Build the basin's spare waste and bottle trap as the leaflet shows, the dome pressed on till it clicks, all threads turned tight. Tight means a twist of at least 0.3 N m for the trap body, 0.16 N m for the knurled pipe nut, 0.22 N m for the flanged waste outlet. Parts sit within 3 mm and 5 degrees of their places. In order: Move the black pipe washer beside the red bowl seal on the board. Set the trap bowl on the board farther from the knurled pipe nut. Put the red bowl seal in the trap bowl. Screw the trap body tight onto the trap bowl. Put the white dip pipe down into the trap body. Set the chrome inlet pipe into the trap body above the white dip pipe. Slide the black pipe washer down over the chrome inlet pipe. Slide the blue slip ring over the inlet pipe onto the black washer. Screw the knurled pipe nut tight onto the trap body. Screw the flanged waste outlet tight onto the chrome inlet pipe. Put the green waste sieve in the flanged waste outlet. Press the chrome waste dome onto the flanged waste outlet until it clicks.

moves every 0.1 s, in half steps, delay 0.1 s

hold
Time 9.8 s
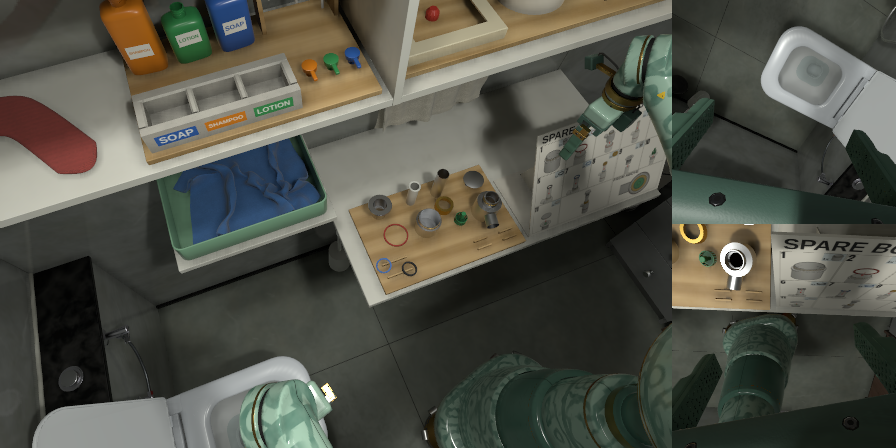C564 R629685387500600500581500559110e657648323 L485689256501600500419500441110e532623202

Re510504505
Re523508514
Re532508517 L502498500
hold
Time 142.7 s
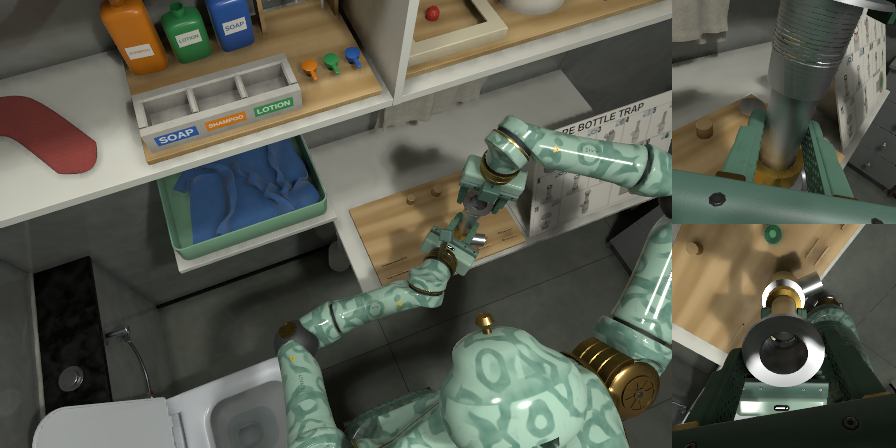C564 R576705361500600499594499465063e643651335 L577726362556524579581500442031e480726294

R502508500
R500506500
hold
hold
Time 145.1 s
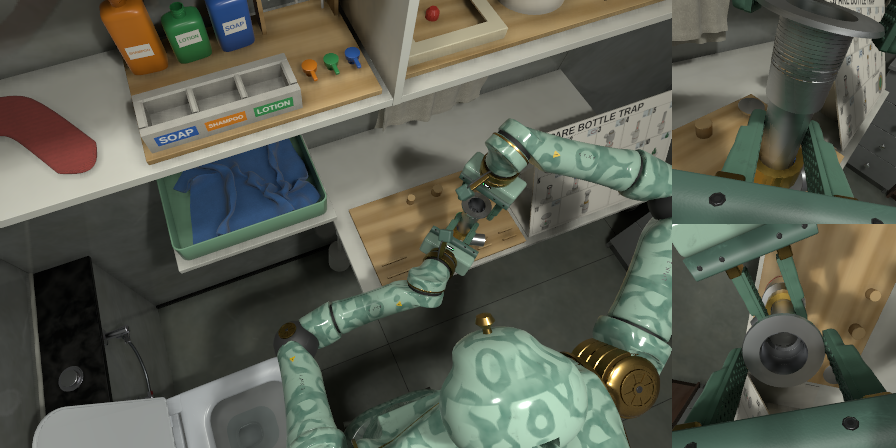C564 R576706361499600500442500581063e645659338 L577727362556524579581500442031e480727293

R500502498498612498500
R498502496496612498500
R498502496496612500500e498508504
R498502496498604500500
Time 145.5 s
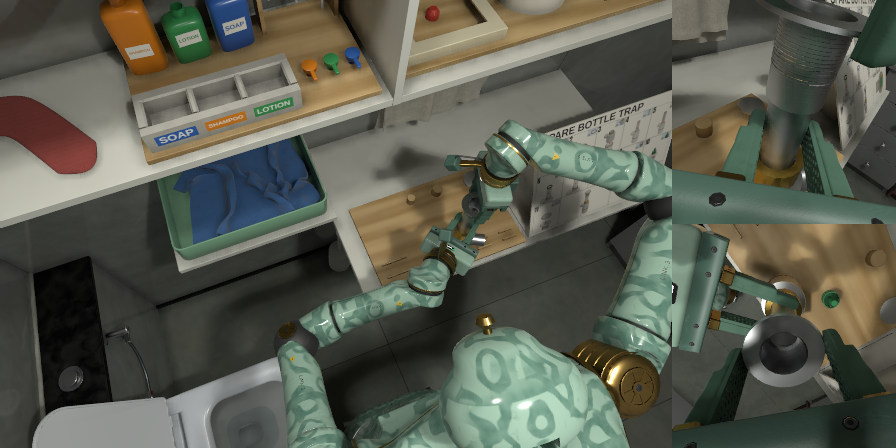C564 R576706361500600500520500598063e644661339 L577727362556525579581499442031e480726294

R498502496498566500500
hold
hold
hold
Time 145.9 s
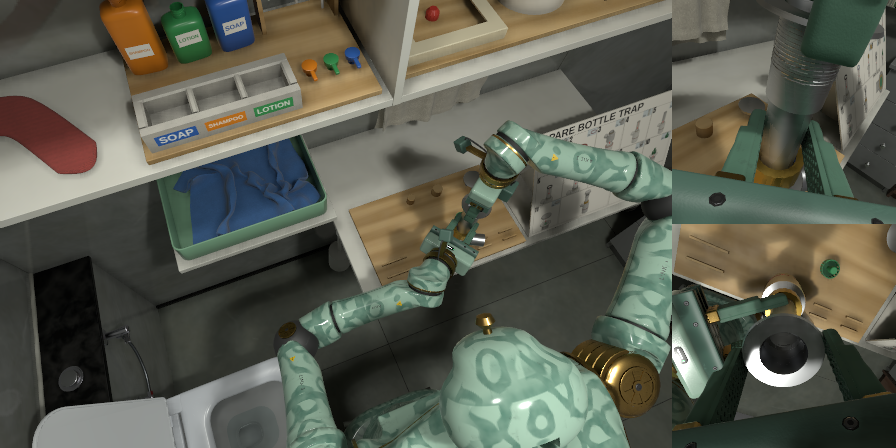C564 R576707361500600500556500583063e644662340 L577727362556524579581500442031e480726294

R498502498498454502510
R498502498498406502509
R498500498498386502500
R500498498498388502500
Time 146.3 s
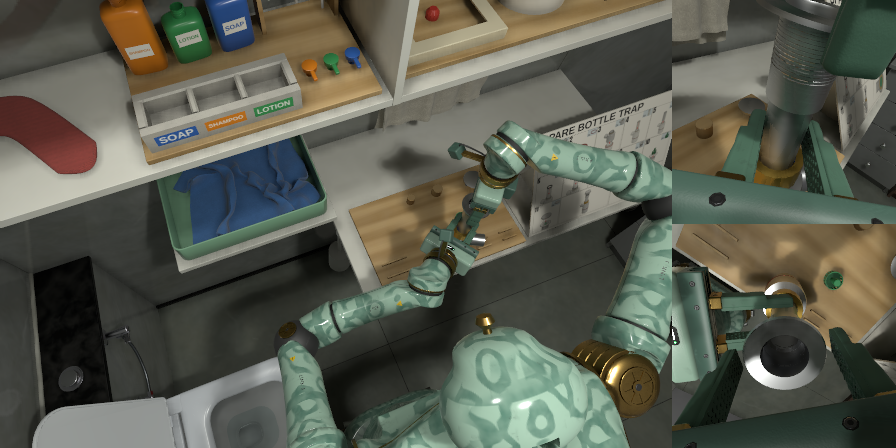C564 R576707361500600499516501599072e644661339 L577726362556524579581500442031e480726294

R500498498500388502500
R500498498500388502500
R500498498500388500500
R500498500502388500500
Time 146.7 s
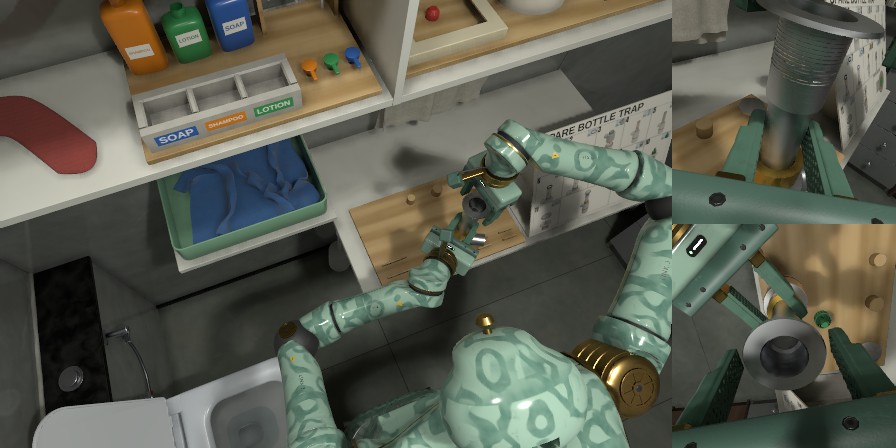C564 R576707361499600498438501579072e644659338 L577726362556524579581500442031e480726294

R500498500502388502500e501486494
R500498498500388502500
R500498498500386500500
R500498500500388500500
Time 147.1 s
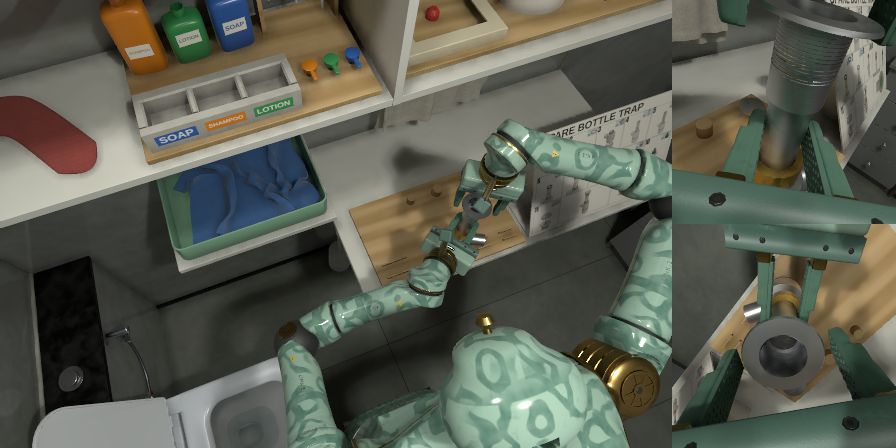C564 R576707361499600498400500507072e644656338 L577727362556524579581500442031e480726294

R500498500500388502500
R502500498500388502500
R502498498502388502500
R500498498500388502500
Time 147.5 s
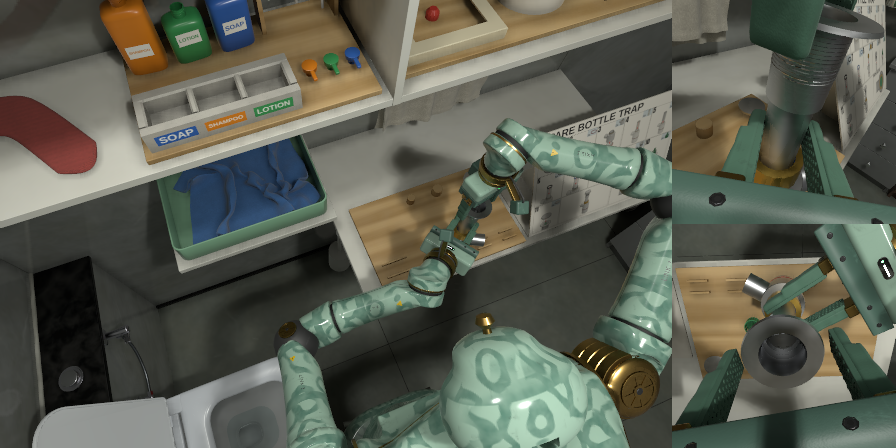C564 R576707361500600498428499431072e644655337 L577727362556524579581500442031e480726294

R500498498500388502500
R500498500500388502500
R500498500502388500500e497484494
R500498500502388500500
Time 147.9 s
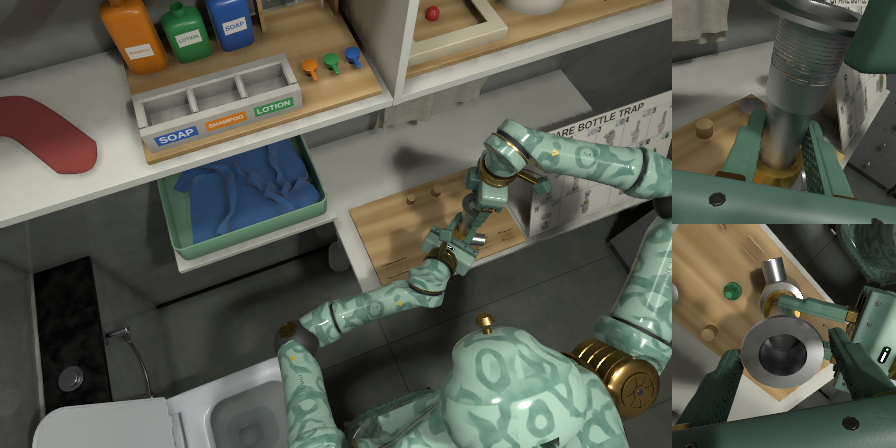C564 R576706361500600498502498400072e644653336 L577727362556524579581500442031e480726294

R500498498500386500500
R500500498500386502500
R500500498500388502500
R500498498500404500460
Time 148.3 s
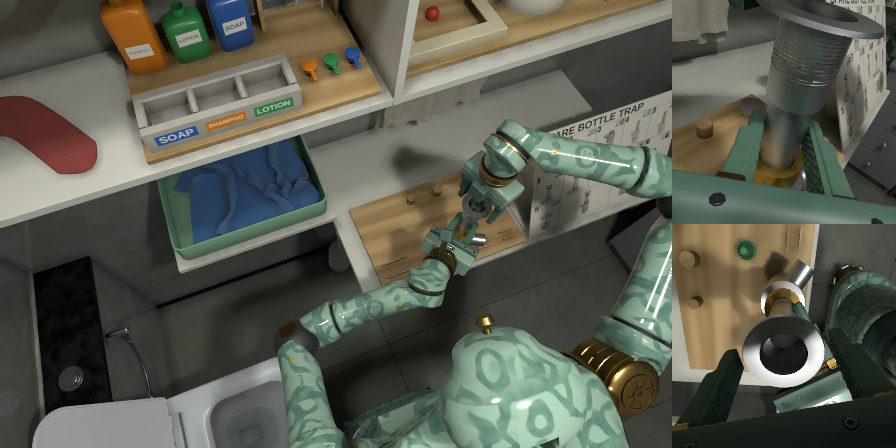C564 R576707361500600499576500435072e644652336 L577727362556524579581500442031e480726294

R500498498500480500460
R500498500500564500460
R500500500498606498490
R500500498498612498490
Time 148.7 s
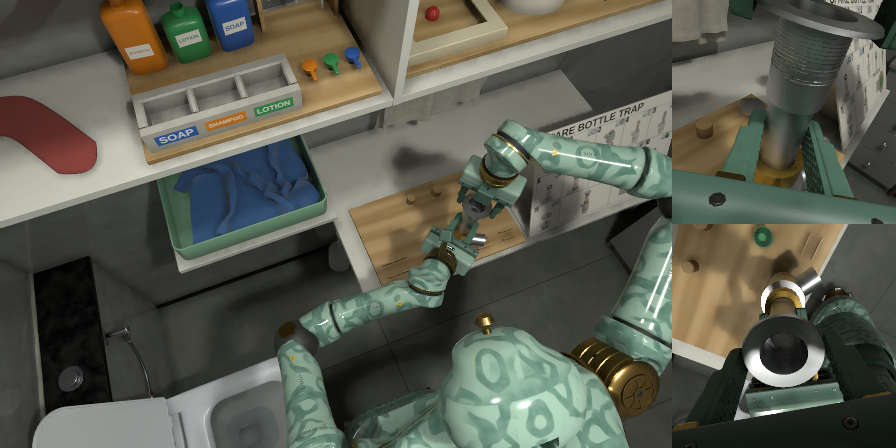C564 R576706361500600499574499433063e643653336 L577726362556524579581500442031e480726294

R500500498500612498490
R500498498500614498500e500500500
R500498498500614498500
R500498498498612500500
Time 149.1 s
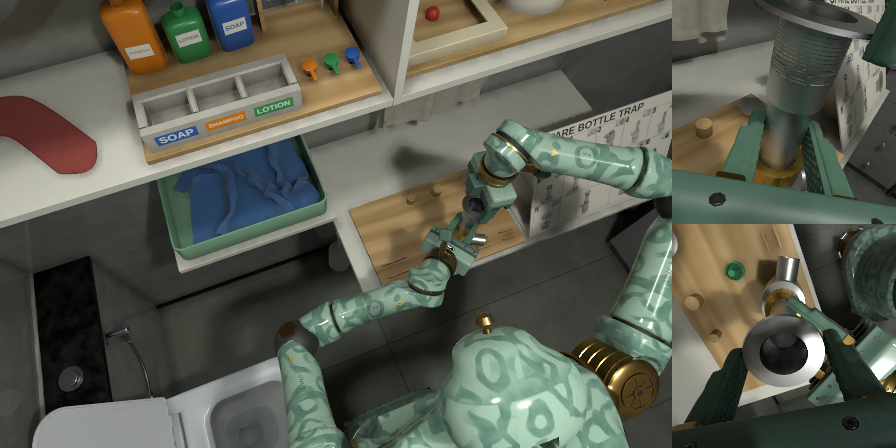C564 R576707361500600499499499400063e643653336 L577727362556525579581500442031e480726294

R500500498498612500500
R500500498498612500500
R500498496500612498500
R500498498500612498500
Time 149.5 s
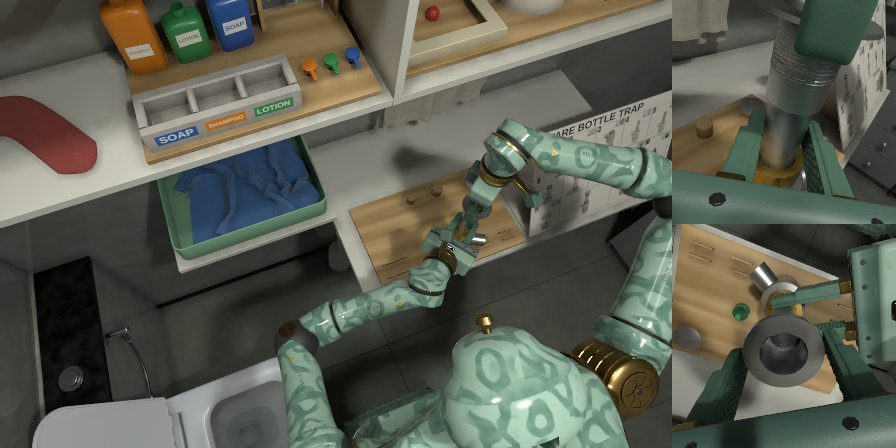C564 R576707361500600498426499433063e644655337 L577726362556524579581500442031e480727294

R500500498500614500500
R500500498500614500500e500504502
R500500498498612498500
R498498498498612498500
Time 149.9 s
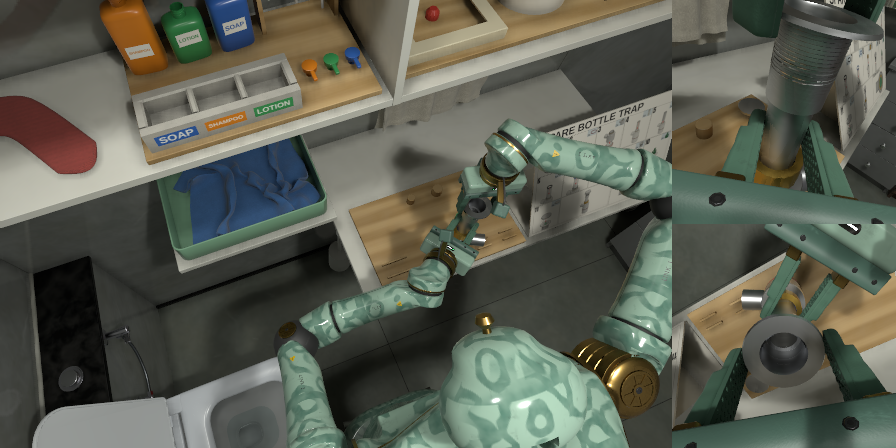C564 R576707361499600499401499510063e644657338 L577726362557524579581500442031e480726293

R500500498498612498500
R500500498498612498500
R500500496498612498500
R500498496498612498500
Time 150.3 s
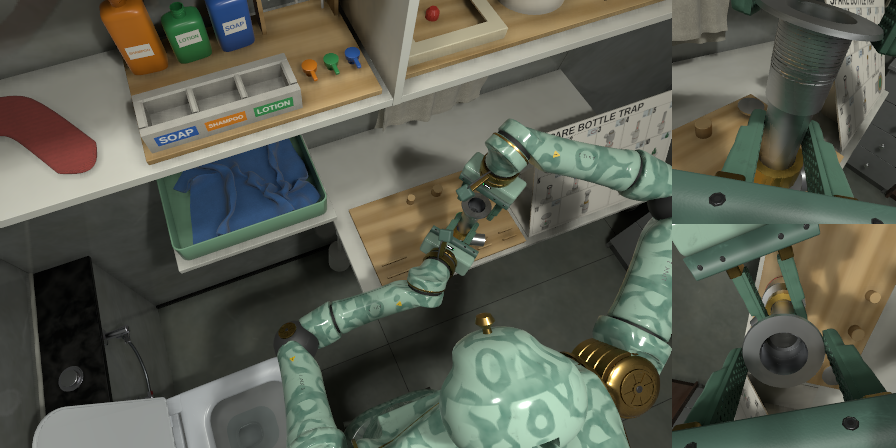C564 R576707361498600499440500580063e645660338 L577727362557524579581499442031e480727293

R500500496498614498500e494502503
R500500498496614498500
R498498498496612500500
R498498498496604500500
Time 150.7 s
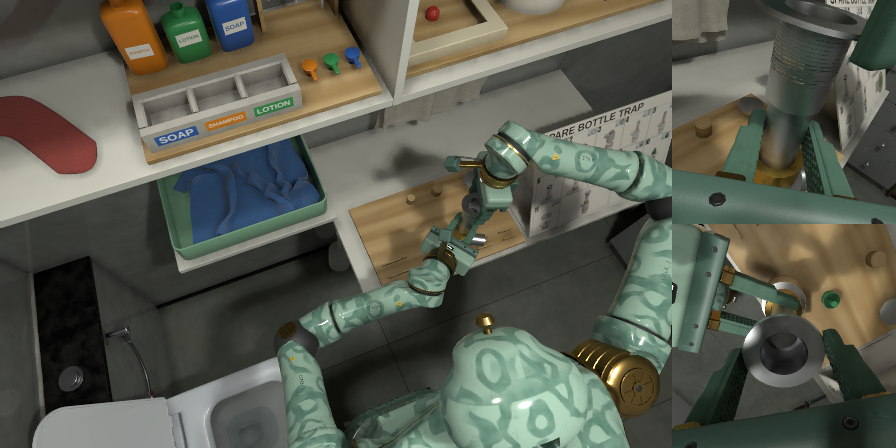C564 R576707361499600500520500598063e644661339 L577727362556525579581500442031e480726294

R498498496498566500500
R498498496498524502500
R498498498498504502500
hold
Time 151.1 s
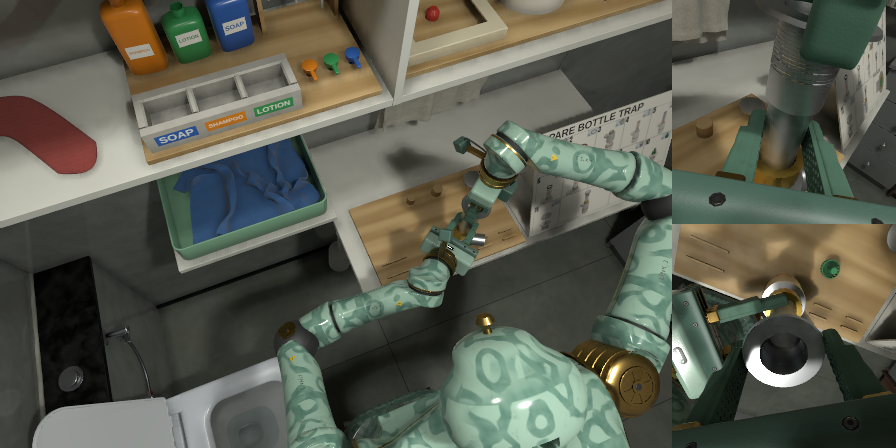C564 R576707361500600500556500583063e644662340 L577727362556525579581500442031e479726294

R498498498498492502510
R498498498498452502509
R500498498498410502500
R500500498500392502500
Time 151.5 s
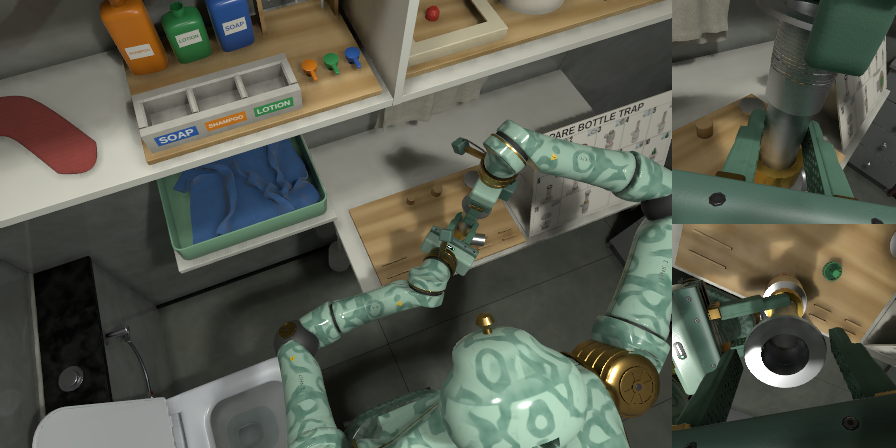C564 R576707361500600499536501593072e644661339 L577727362556524579581500442031e480726294

R500500498500388502500
R500498498500388502500
R500498500500388502500
R500498500502388502500
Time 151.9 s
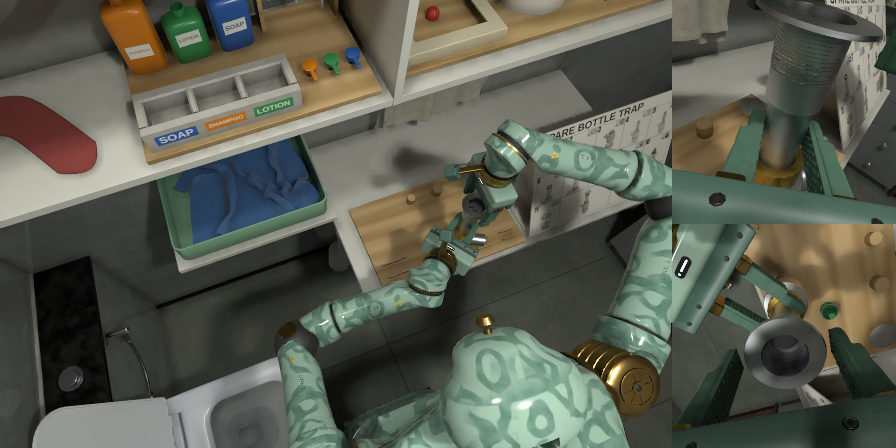C564 R576707361499600498456501590072e644659339 L577727362556524579581500442031e480726294

R500500498502386500500e499484494
R500498498500388500500
R500498498500388500500
R502498500500388502500
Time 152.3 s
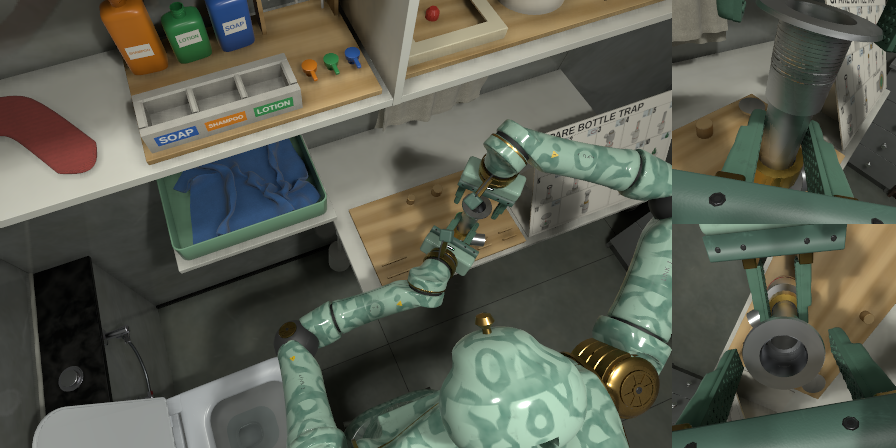C564 R576707361500600498404500527072e644657338 L577727362556524579581500442031e480727294

R500500498500388502500
R500498500502388502500
R500498500502388502500
R500498498500388502500
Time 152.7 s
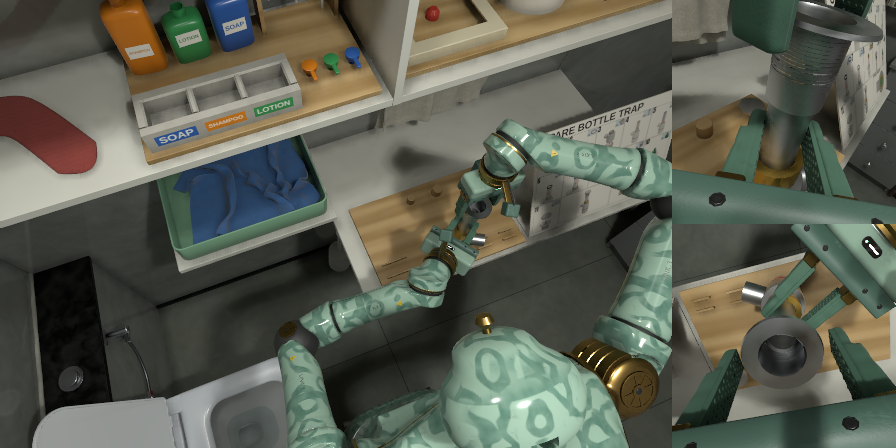C564 R576707361499600498415499447072e644656337 L577727362556524579581500442031e480727294

R500500498500386500500
R500500498500386500500
R500498498500388502500e499484494
R500498500500388502500
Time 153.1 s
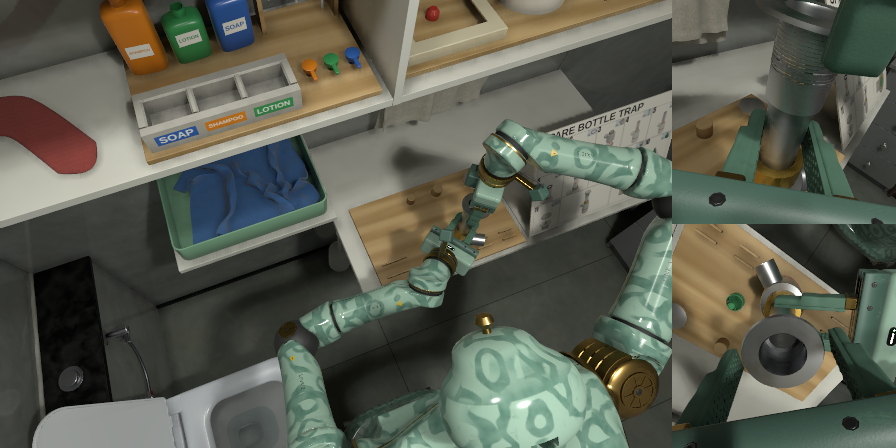C564 R576707361500600498482498402072e643653336 L577727362556524579581500442031e480726294

R500498498500388502500
R500500500500388502500
R500498500502388502500
R500498498502388500500
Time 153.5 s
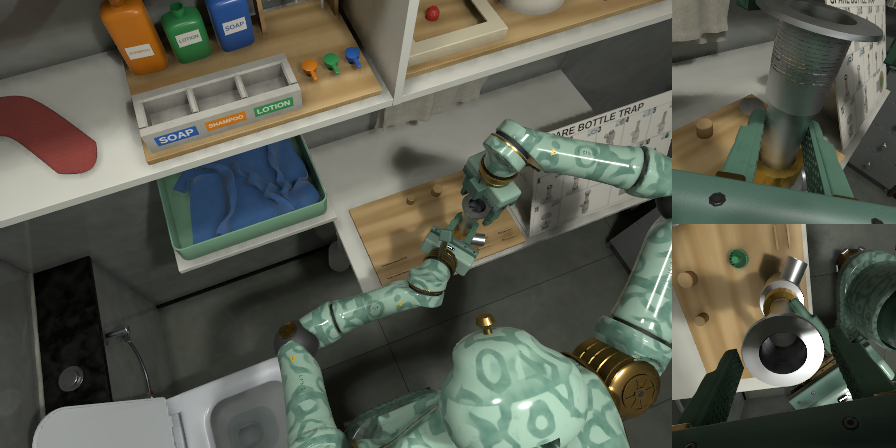C564 R576707361500600498561499421072e643652336 L577727362556524579581500442031e480726294

R500498498500402500460
R500500498500480500460
R500500500500564500460
R500500500500606500490
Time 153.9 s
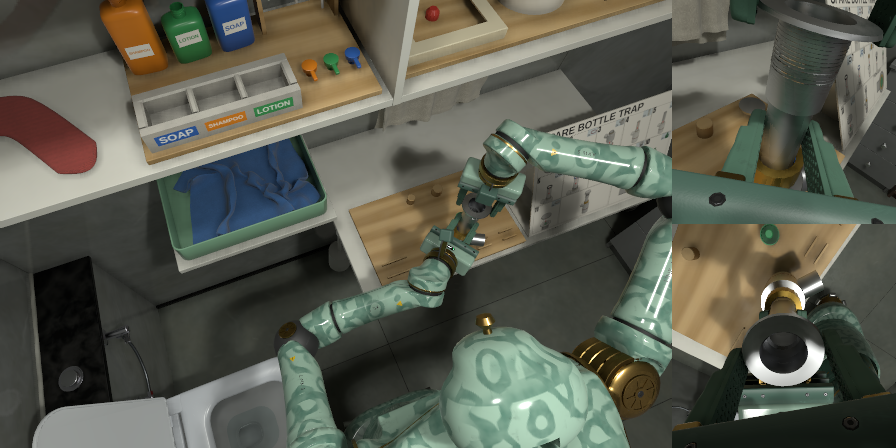C564 R576707361500600499586499449062e643652336 L577727362556524579581500442031e480726294

R500500498500614498490
R500500498500612498490
R500500498500612500500e500500500
R500500498498612500500
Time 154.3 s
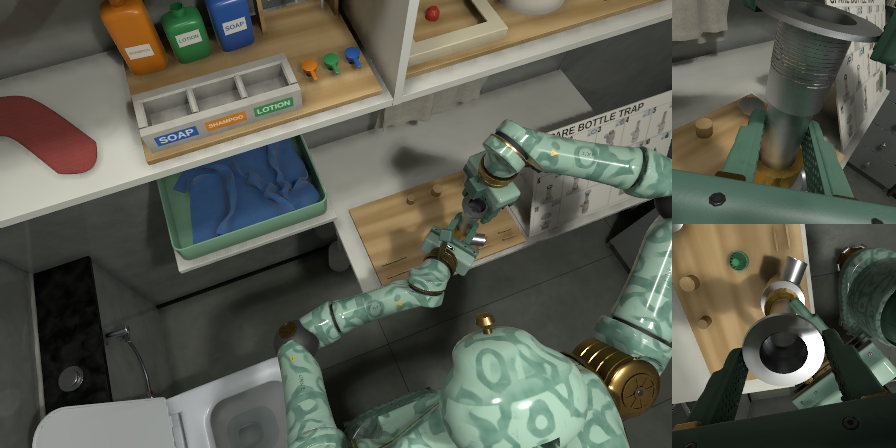C564 R576707361500600499520499402062e644653336 L577727362556524579581500442031e480726294

R500500498498612498500
R500500498498614498500
R500500498500614500500
R500500496500612500500
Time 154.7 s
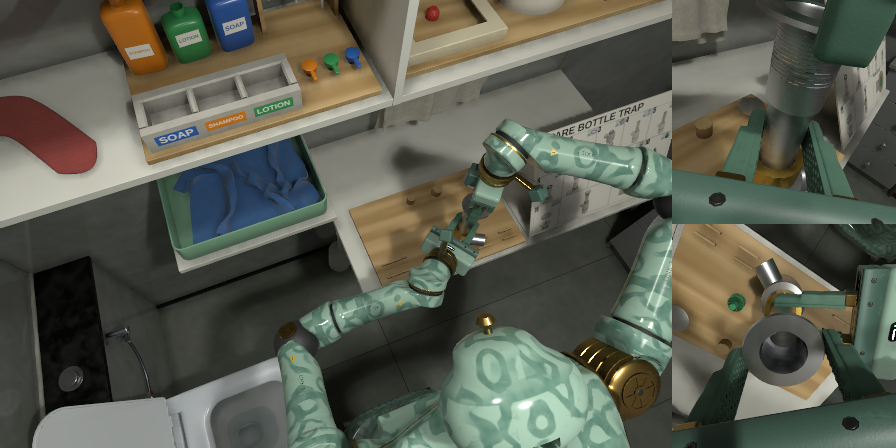C564 R576707361500600498441499419062e644655337 L577727362556524579581500442031e480726293

R500500496498612498500
R500500498498612498500
R500500498500612498500
R500500498500612498500
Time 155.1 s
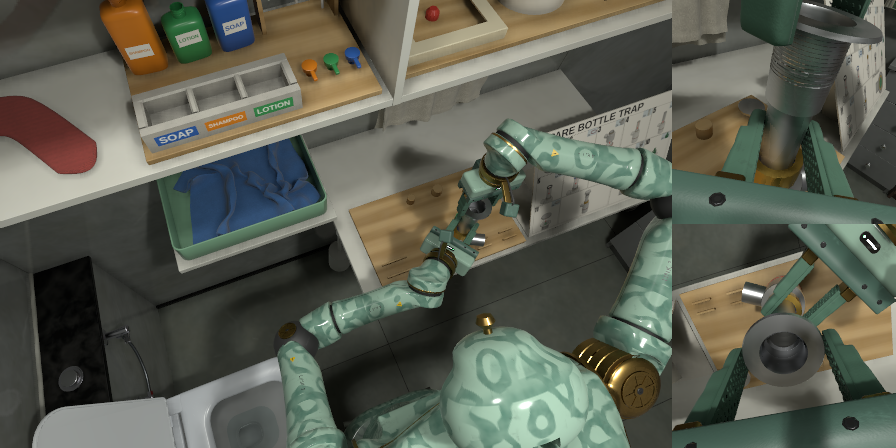C564 R576707361499600498401499489062e644657338 L577726362557524579581500442031e480726293

R500500498500612498500e500500500
R500500498498614498500
R500500496498614498500
R500500496498612498500
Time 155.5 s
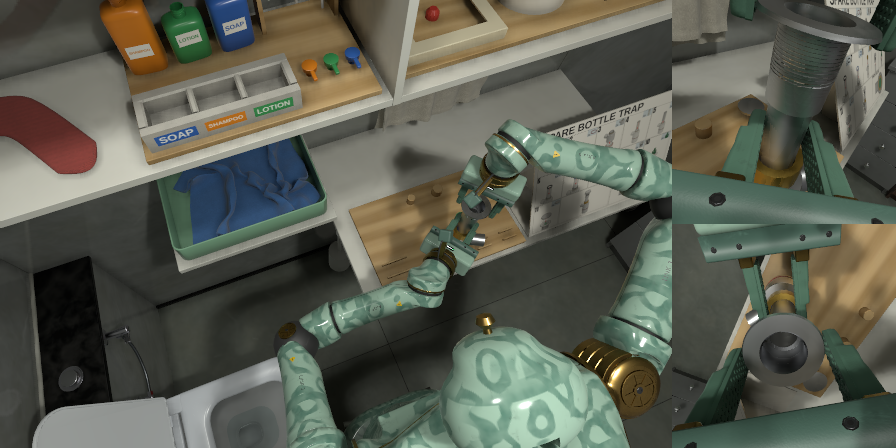C564 R576707361498600499425499567062e645658338 L577727362557524579581499442031e480727293

R500500496496612498500
R498500498496612498500
R498500498496612498500
R498500496496612500500
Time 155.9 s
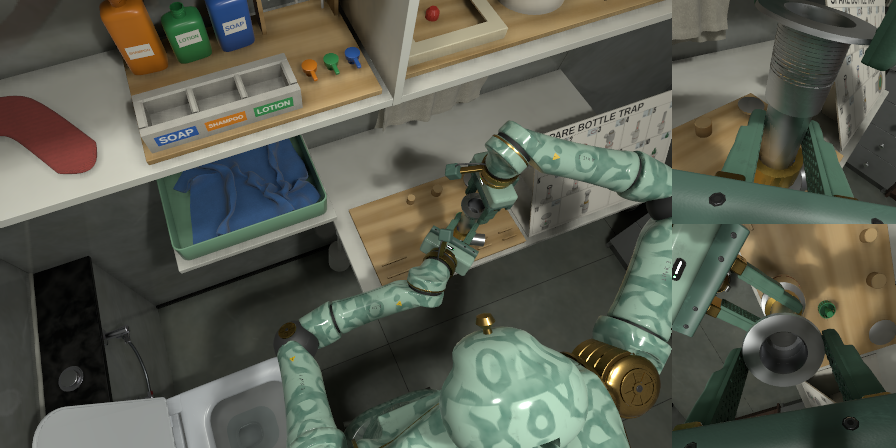C564 R576707361500600500499500600062e644661339 L577727362556525579581499442031e480726294

R500500496496606502500 L502498498
R500500498496566502500
R498500498498524502500
R496500498498504502500
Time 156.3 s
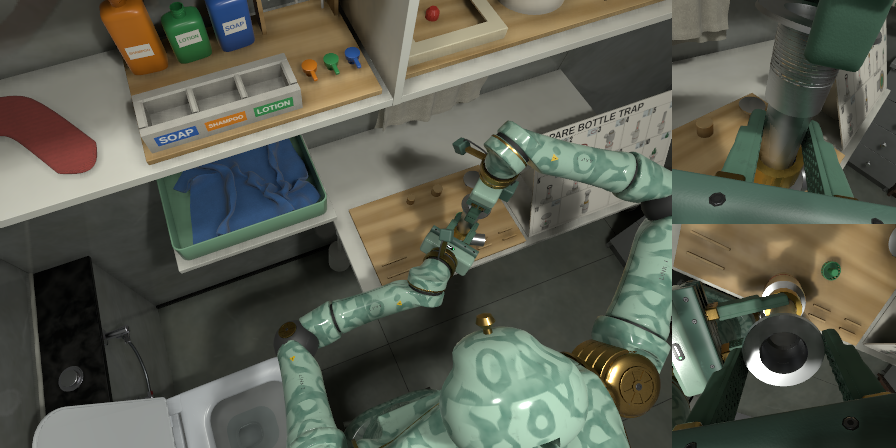C564 R576707361500600499556500583062e644662340 L577727362556525579582500442031e480726294

hold
R498500498498492502510
R498500498498452502500
R498498498498410504500
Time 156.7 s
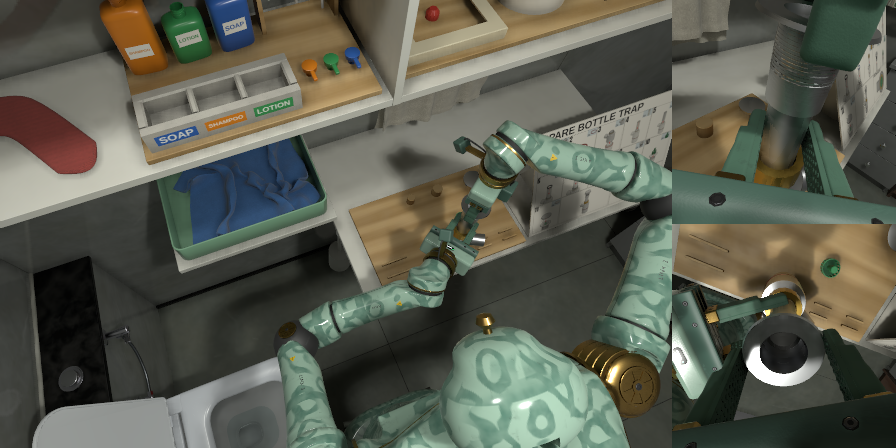C564 R576707361501600499552500586072e644662340 L577727362556524579581500442031e480726294

R500498498500390504500e503482492
R502498500500388502500
R500498498500388500500
R500500498500388500500
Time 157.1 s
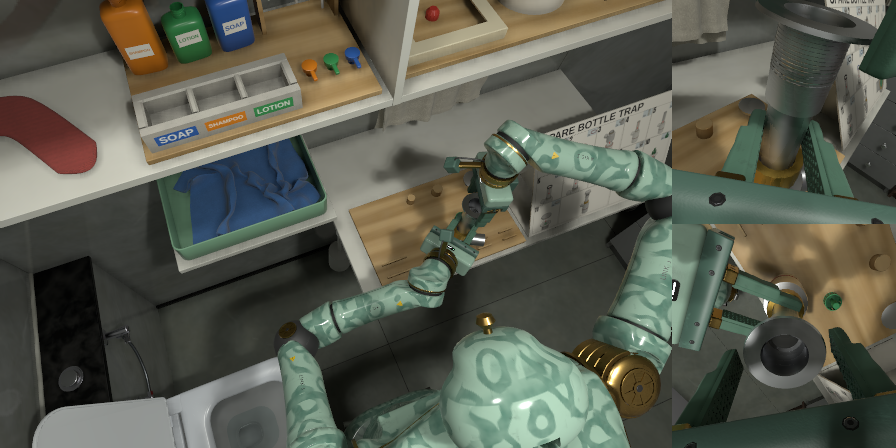C564 R576707361499600498475501597072e644659338 L577726362556524579581500442031e480726293

R500500498500388502500
R500498500500388502500
R500498500502388502500
R500498498502388502500
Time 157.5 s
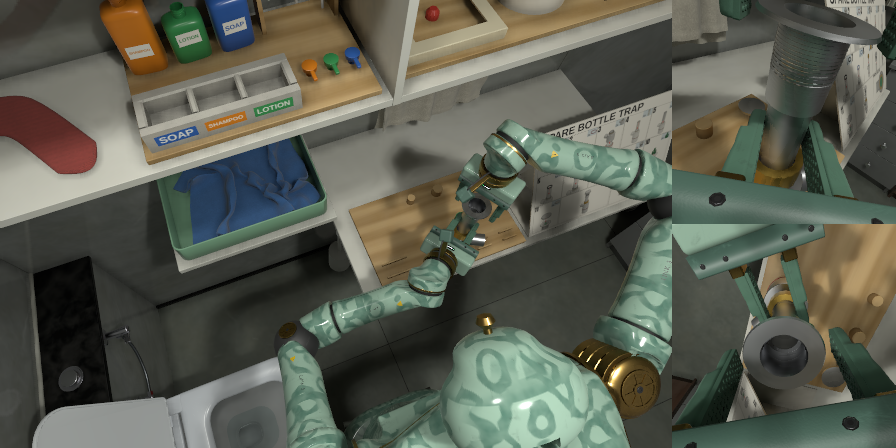C564 R576707361499600498412501547072e644657338 L577727362556524579581500442031e480726293

R500498498500388502500
R500498498500386502500
R500498498502388500500
R500500498502388500500
